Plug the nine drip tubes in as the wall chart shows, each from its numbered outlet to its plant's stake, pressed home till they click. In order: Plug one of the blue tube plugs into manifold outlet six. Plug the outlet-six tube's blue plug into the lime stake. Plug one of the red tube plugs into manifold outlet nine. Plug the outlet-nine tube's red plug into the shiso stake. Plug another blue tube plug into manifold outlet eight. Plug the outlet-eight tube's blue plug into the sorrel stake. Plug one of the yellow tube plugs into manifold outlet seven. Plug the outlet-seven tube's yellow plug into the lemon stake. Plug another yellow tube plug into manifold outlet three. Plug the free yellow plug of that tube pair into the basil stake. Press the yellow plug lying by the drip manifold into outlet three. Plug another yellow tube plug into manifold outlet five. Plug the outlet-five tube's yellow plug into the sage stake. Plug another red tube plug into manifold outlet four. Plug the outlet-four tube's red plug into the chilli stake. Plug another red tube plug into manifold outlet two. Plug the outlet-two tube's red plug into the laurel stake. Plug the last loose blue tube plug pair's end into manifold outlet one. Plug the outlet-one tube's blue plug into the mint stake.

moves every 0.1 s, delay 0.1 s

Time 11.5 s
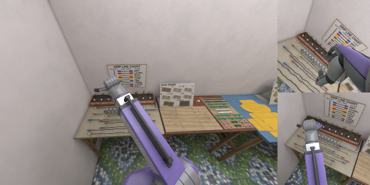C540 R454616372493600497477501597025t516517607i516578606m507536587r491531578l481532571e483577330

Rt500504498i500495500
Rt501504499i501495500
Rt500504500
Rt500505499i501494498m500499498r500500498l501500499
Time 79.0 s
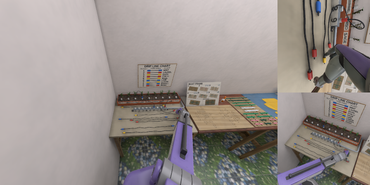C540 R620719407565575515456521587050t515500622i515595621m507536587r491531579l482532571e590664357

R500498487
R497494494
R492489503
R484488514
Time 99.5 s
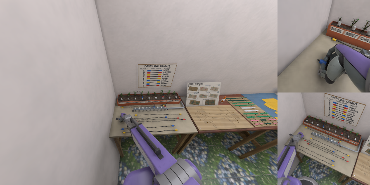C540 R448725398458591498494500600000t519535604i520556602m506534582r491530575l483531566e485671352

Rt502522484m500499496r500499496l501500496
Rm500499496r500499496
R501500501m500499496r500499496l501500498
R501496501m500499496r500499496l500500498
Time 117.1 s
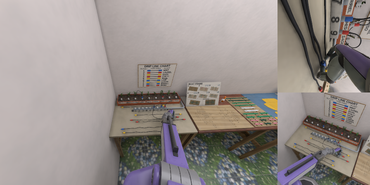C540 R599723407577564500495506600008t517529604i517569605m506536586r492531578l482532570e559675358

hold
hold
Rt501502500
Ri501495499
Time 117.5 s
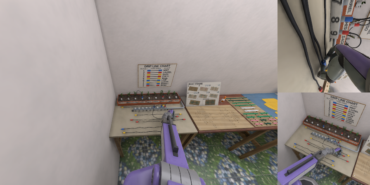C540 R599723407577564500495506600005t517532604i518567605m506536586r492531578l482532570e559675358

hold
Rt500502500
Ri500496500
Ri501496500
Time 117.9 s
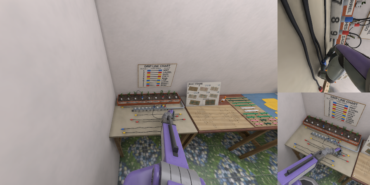C540 R599723407577564500495506600003t517533604i518566605m506536586r492531578l482532570e559675358

Rt501502500
Rt501502500i501495499
hold
Rt501502500i501495499
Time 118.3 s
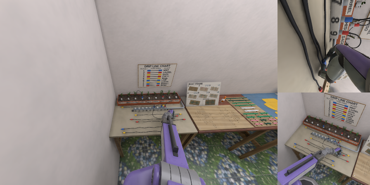C540 R599723408577564500495506600001t517535604i518565605m506536586r492531578l482532570e559675358

Ri501495499
Rt501502500
Rt501502498i501495497
Rt502512493i503487492m500499496r500499496l501499497
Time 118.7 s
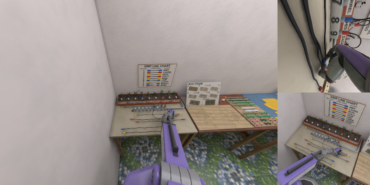C540 R598723407577564500495506600000t517536604i518562605m506536586r492531578l482532570e559675358

Rt503520488i505480486m500498496
Rt503521487i504479486m500498496r500499496l502499496
Ri504480486m500498496r500499496l502500496
Rt504521486m500498496r500499496l502500496
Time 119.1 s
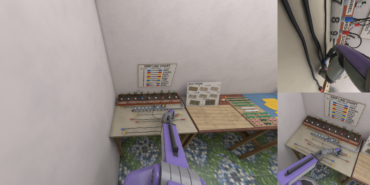C540 R598724407576564500495506600000t517537603i519560603m506534583r492530575l482531567e559675358

Ri505479485m500499496r500499496l501499496
Rm500499496r500499496l501499496
Rm500499496r500499496l500499496
Rt504521485i505479484m500499496r500499496
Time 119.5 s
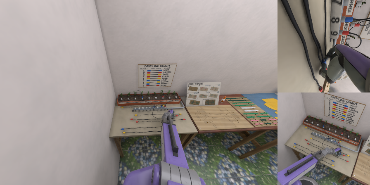C540 R598723407576564500495506600000t517538603i519561604m507533578r492529571l484530561e559675358

Rm500499496r500499496l500501498
R501499500
R501496500m500500497r500500497l500501499
R501492500
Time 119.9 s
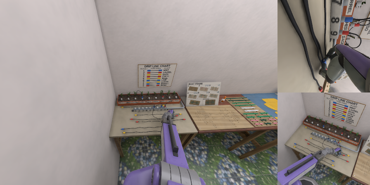C540 R598723407576565500495506600000t517538603i519560604m507532573r492528566l483531558e559675358

R501488499t503518488i504482488m500500497r500500497l500500499
R500484499t502513491i503486491m500500497r500500496l500500498
R500482499t501509494i502489494
R500487500r500501498l501500500
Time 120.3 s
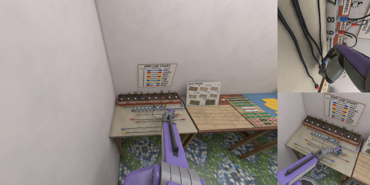C540 R599718407577564500495506600000t518538604i519560604m507532569r492528563l483531555e558672358

Rm500501500
hold
hold
R500499499
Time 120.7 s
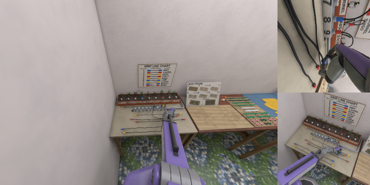C540 R599716407577564500495506600000t518537603i519560604m507532569r493529563l483531555e558669358

hold
hold
hold
hold
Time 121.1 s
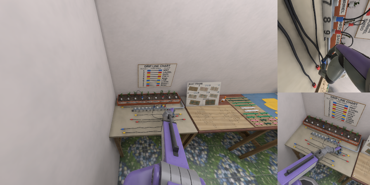C540 R599716407577564500495506600000t518537603i519560604m507532569r493529563l483531555e558669358

hold
hold
hold
hold
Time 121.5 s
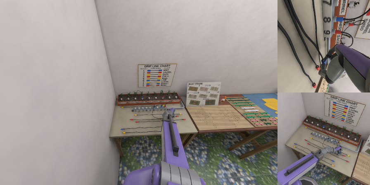C540 R599716407577564500495506600000t518537603i519560604m507532569r493529563l483531555e558669357

hold
hold
hold
hold
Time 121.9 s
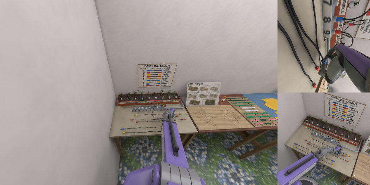C540 R599716407577564500495506600000t518537603i519560604m507532569r493529563l483531555e558669357

hold
hold
hold
hold
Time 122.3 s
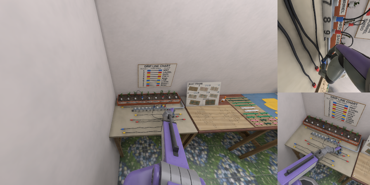C540 R599716407577564500495506600000t518537603i519560604m507532569r493529563l483531555e558669357

hold
hold
hold
hold
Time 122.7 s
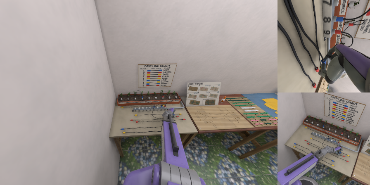C540 R599716407577564500495506600000t518537603i519560604m507532569r493529563l483531555e558669357

hold
hold
R500496500
R500492500
R500487500
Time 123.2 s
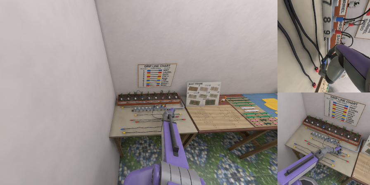C540 R599716407577564500495506600000t518537603i519560604m507532569r493529563l483531555e558669358

R500485500
R500481500501502503500
R501476500502503506500
R501468501503505509500
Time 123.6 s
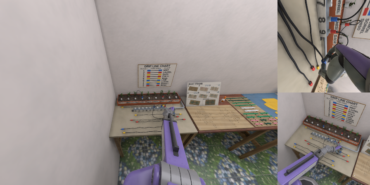C540 R598709407575566499496506600000t518537603i519560604m507532569r493529563l483531555e559661357

R500461501504506512500
R499453503505507515500
R498447505505508517500
R497444507505509518500t502512494i503488493r499500500l500500502
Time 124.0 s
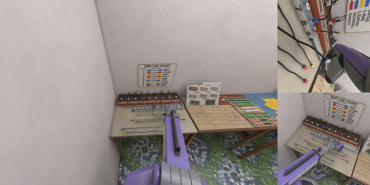C540 R598697408565576498503501600000t518537603i519560604m507532569r493529563l483531555e561649358

R494445509506509518500t502514492i503486491
R492446512506509518500t502516490i501484489
R489447516506509519500t504518489i498483488
R485452520505509519500t504520487i502481486
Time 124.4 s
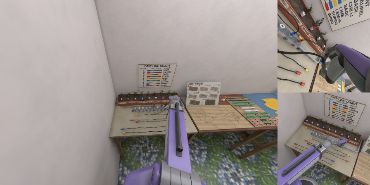C540 R595676411544590498515495599000t517537603i521560604m507532570r492529564l483531556e564629360

R481457524506509518500t504522484i504480484
R477463529506509518500
R474469533506509519500
R470477537506509519500
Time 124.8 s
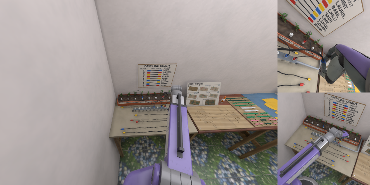C540 R587659420521598501528493596000t517537604i519559604m507532570r492529564l483531556e565613368

R468485539506509519500
R467494540506509519500
R467500540506509519500
R467509539506509519500
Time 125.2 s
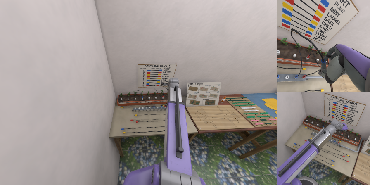C540 R574652436496600507541495591000t517537604i519559604m507532570r492529564l483531556e562607381

R467516538507509519500
R471526534507509519500
R475533530507509519500
R480542524507509519500
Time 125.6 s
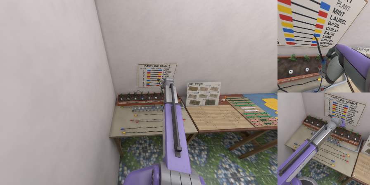C540 R561658451473595516553500585000t518537604i519559604m507532570r492529564l483531556e558613392

R485548518506509519500
R490553511506509519500
R494554507506509518500
R498550503506508516500
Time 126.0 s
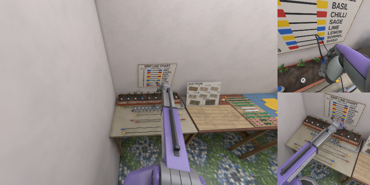C540 R553675460453584528561509579000t518537604i519559604m507532570r492529564l483531556e558631397

R500542500505507513500
R501533498503504508500
R500525498502502504500t504521485i504481486
R500514499t502518488i503483488l501500500
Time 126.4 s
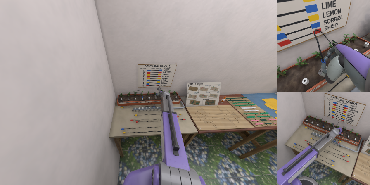C540 R552692461442572537566515574000t518537604i519559604m507532570r492529564l483531556e560649395

Rt501514492i502487492m500500499r500500498
Rt501511494i502489494
hold
Rm501500500
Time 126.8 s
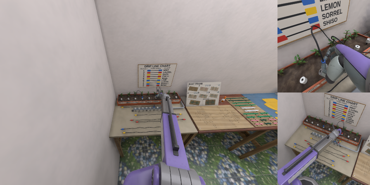C540 R552696461441571538566515573000t517537604i521560604m507532569r492528563l483531556e560653395

hold
hold
R501500498497500499500
R502501498495500499500
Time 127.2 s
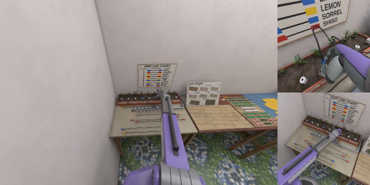C540 R552696461441571538566515573000t517537604i519560604m508532569r492528563l483531556e560653395

R501502498496500499500
R501503499
R500505499
R500506499
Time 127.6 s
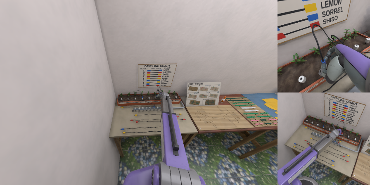C540 R552697461442574535566518573000t517537604i519560604m508532569r492528563l483531556e560653396

R500507500t502513493i502488493m499500501r500501499l501500501
R500508500t502515491i502486491
R499508501t502517490i501484489
R499508501t503520488i500483488
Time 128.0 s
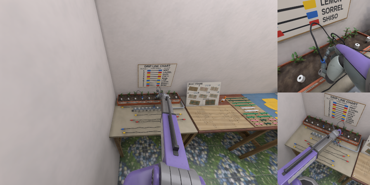C540 R552699461442573535566518573000t518537604i523559604m507532570r492529563l483531556e560654397

R499509501t503522485i502481486
R499511500499500500500t503524483i504480484
Ri504480485
hold
